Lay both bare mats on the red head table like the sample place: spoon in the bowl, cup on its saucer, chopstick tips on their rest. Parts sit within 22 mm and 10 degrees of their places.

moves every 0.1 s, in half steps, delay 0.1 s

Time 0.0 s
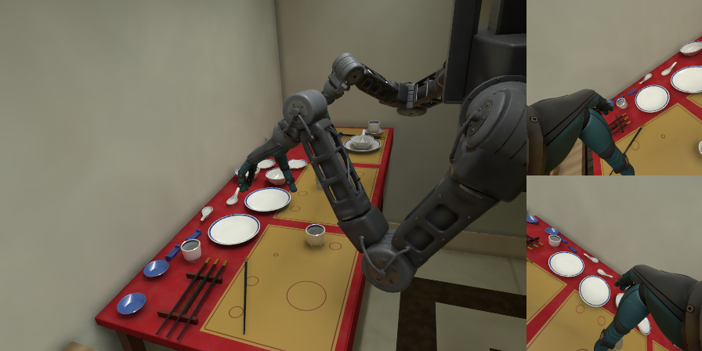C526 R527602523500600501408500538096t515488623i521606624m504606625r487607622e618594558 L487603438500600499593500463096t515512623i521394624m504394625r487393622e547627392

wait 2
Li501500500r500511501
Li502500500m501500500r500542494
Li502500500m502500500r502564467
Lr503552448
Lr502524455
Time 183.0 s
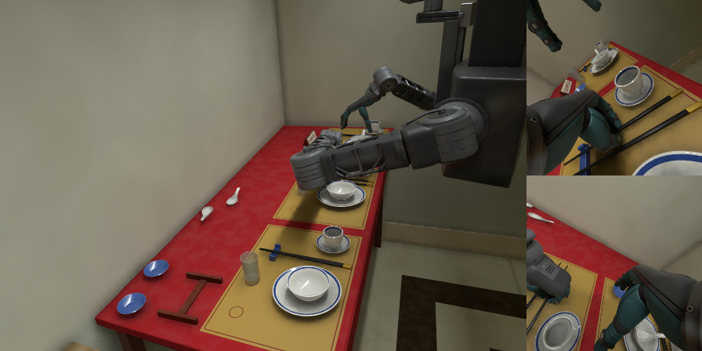C526 R577627594500600501422500562096t515488623i521606624m504606625r487607622e675620603 L552669568495600501466500406009t515466624i523443625m506441625r490457556e516605462

L500466500i500497501
L494446500500496500500t501500500i500498500m500499500r500501503
L482440497499492498500t500501501r500501505
L459444493499482498500m500499501r500501506e486470481
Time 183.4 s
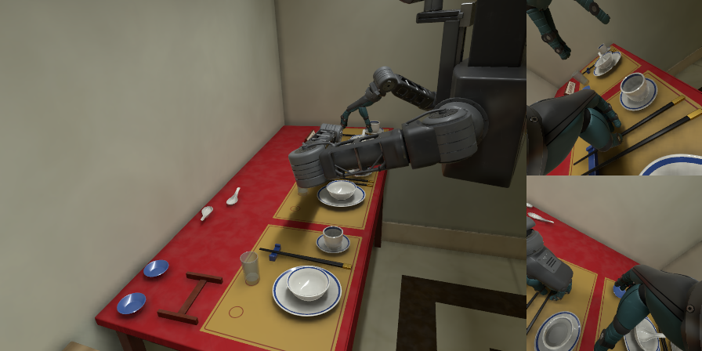C526 R577627594500600501422500562096t515488623i521606624m504606625r487607622e675620603 L552661568495600501467500405010t515465624i523439626m506441625r490458557e516602462

L438454488499472498500t500501500r500501506e484470471
L425460486499464498500t500501500m500499500r500501505
L418466484499462496500
L416468484499460496500r500501502
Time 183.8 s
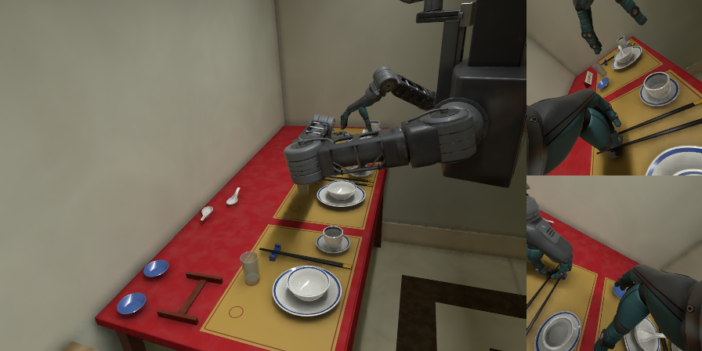C526 R577627594500600501422500562096t515488623i521606624m504606625r487607622e675620603 L539652566497600500487500401013t515467624i523439625m506440625r490459565e513597457

L416472484501460498500
L416476484501460498500
L416480484499462498500
L416486484499462498500
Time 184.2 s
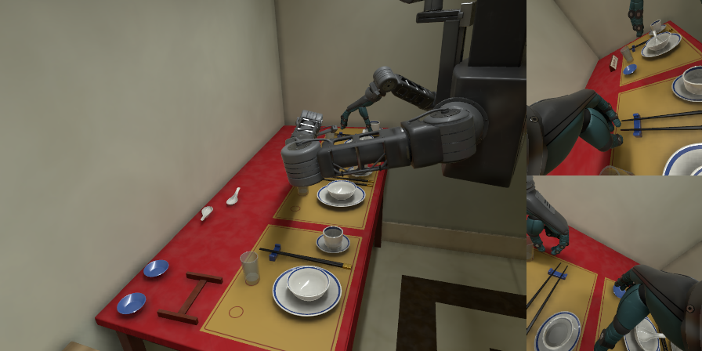C526 R577627594500600501422500562096t515488623i521606624m504606625r487607622e675620603 L523647563500600500514500401013t515467625i523439625m506439625r490460566e510595451

L416490484501460498500e495488483
L416496482501460498500
L416498482501460498500
L416500484501462498500
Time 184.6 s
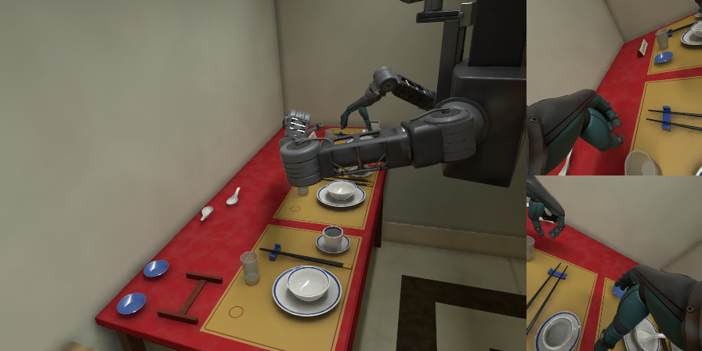C526 R577627594500600501422500562096t515488623i521606624m504606625r487607622e675620603 L506645559502600500540500408013t515467625i523439625m506439625r490460566e510593447

L416500484501460498500
L418504484500460500500
L418506482502460499500
L418510484502462499500
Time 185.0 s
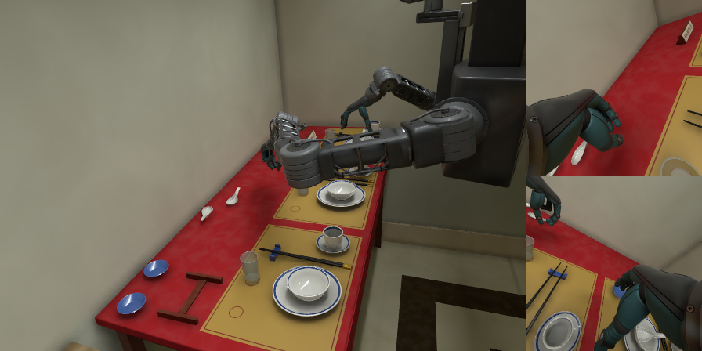C526 R577627594500600501422500562096t515488623i521606624m504606625r487607622e675620603 L489645556503600501563499423013t515467625i523439625m506439625r490460566e509593446

L416512482502462499500e501498510
L416518484502462499500e502498514
L416520484504460499500
L418526484504460499500
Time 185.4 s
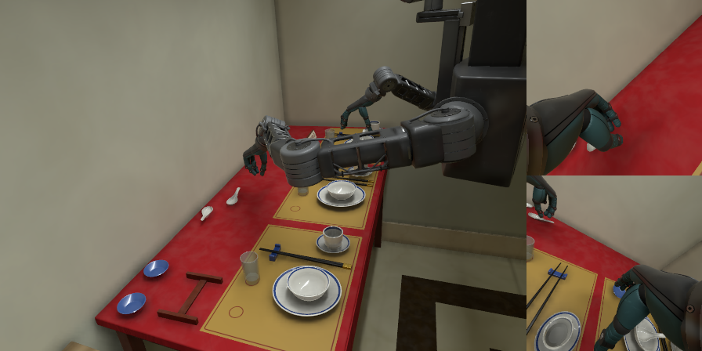C526 R577627594500600501422500562096t515488623i521606624m504606625r487607622e675620603 L473648553503600504582499442013t515467625i523439625m506439625r490460566e510593447

L420524483502462499500
L429524485502466499500
L438520487502470499500
L455516490502478499500
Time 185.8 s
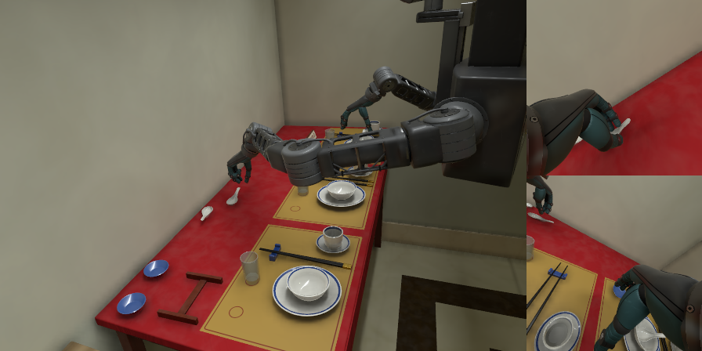C526 R577627594500600501422500562096t515488623i521606624m504606625r487607622e675620603 L457653550503600507593499464013t515467625i523439625m506439625r490460566e511595452

L471510494501486502500
L487504498501494502500
hold
hold
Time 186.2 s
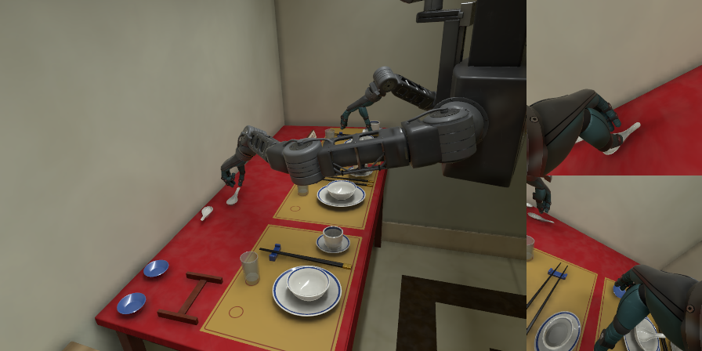C526 R577627594500600501422500562096t515488623i521606624m504606625r487607622e675620603 L452655549502600507596500473013t515467625i523439625m506439625r490460566e512596456

hold
L494510500t500506500i500495500m500494500
L487522498t500510500i500490500m500490500
L485540498
L485550498
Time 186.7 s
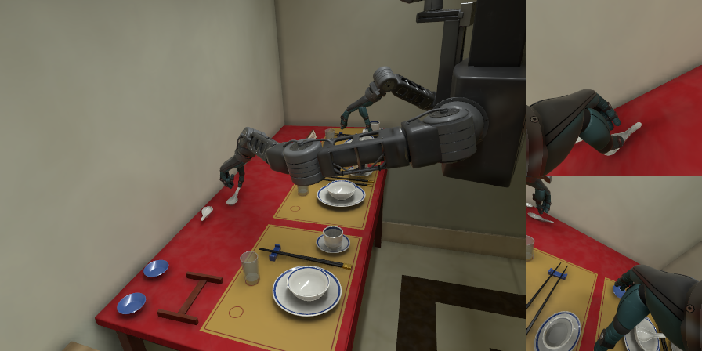C526 R577627594500600501422500562096t515488623i521606624m504606625r487607622e675620603 L451657548502600507596500473023t515472625i523434625m506434625r490460566e512597456

L491552498
L495542497
L500528500
L498516501
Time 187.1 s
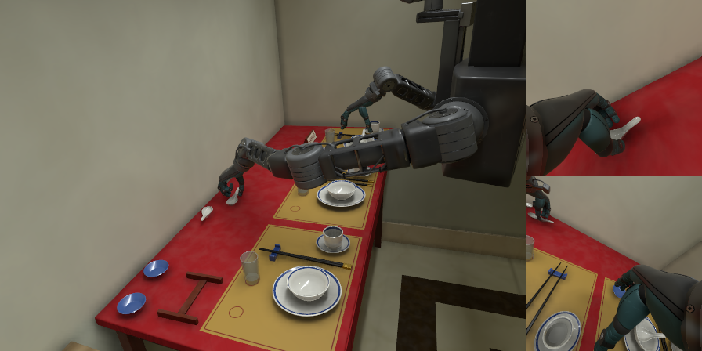C526 R577627594500600501422500562096t515488623i521606624m504606625r487607622e675620603 L449666548503600507596500473033t515477625i523429625m506429625r490460566e514601459

hold
L500502500
hold
hold
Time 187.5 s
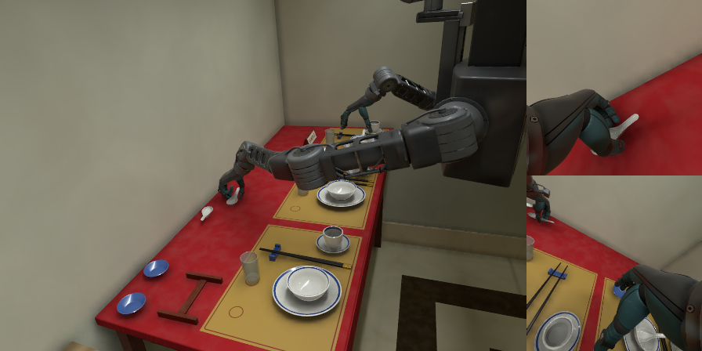C526 R577627594500600501422500562096t515488623i521606624m504606625r487607622e675620603 L449668548502600507596500473033t515477625i523429625m506429625r490460566e515602459

Lt500494500i500505500m500504500
hold
Lt500494500i500505500m500504500
Lt500495500i500505500m500504500
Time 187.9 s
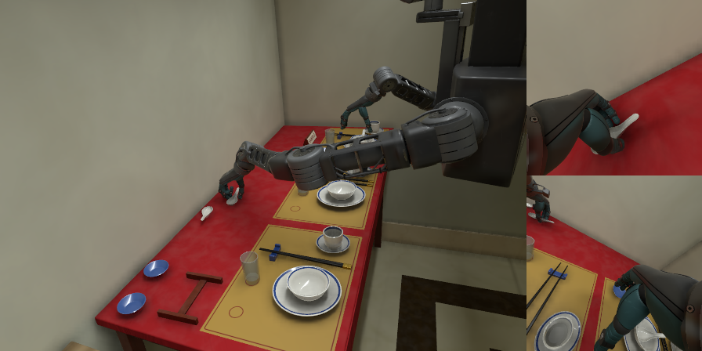C526 R577627594500600501422500562096t515488623i521606624m504606625r487607622e675620603 L449668548502600507596500473026t515473625i523433626m506432625r490460566e515602459

Lt500496500i500505500m500504500
Lt500495500i500505500m500505500
Lt500500499i500506500m500499500
Li500506500m500499500
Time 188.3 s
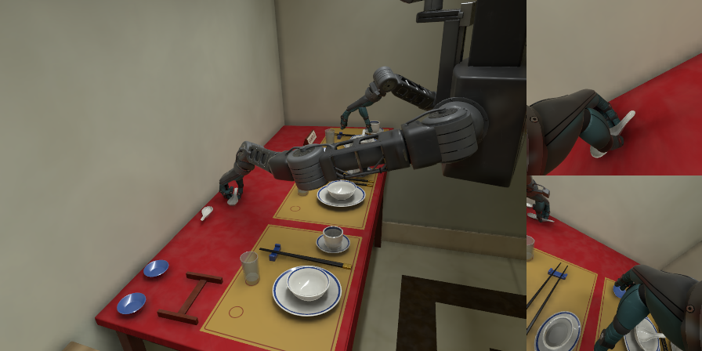C526 R577627594500600501422500562096t515488623i521606624m504606625r487607622e675620603 L449668548502600507596500473018t515469625i523437626m506435625r490460566e515602459

Lt500494498i500502499m500502499
Lt501489498i500501499m500505499r500500497
L500496500i500500499e498490499
L500490500t500492499i499502499r500500497
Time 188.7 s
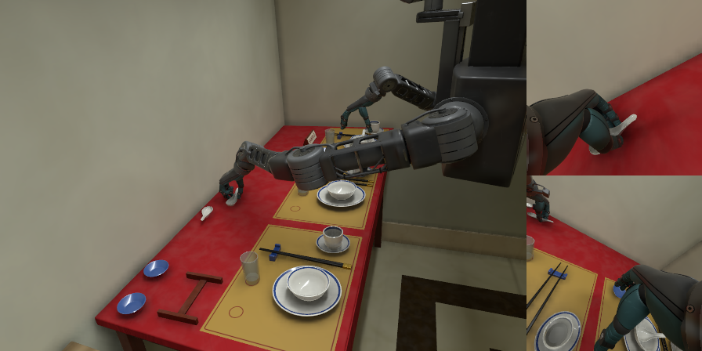C526 R577627594500600501422500562096t515488623i521606624m504606625r487607622e675620603 L449668548502600507596500473015t515468624i524441625m506435625r490460565e515602459

L498478501t500494498m500505498r500500497
L500470500
L501458498r500500497
L505450488
